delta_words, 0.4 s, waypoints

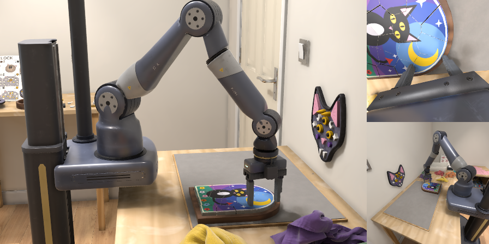R 223 557 1215, 0 100 0, 95 0 30, 73. Base. Camera 611, 0 26 97, 100 1 0

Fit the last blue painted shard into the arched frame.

R left 9 up 77 near 1 open 37 B500500500
